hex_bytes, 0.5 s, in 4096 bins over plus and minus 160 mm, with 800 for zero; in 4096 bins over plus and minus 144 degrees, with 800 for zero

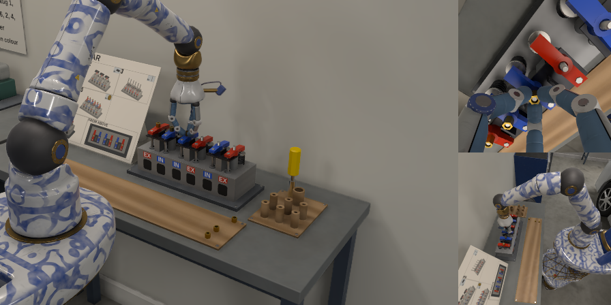R -92 591 1390, 0 100 0, -36 0 -93, 9, tips 0 -12 146, 10 6 146, -11 6 147. Base. Camera 737, 2 43 90, 100 -4 0

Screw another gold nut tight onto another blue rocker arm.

80380B8067FC7FA520E428007C47FA83181A7FC7C281E7FC800800800
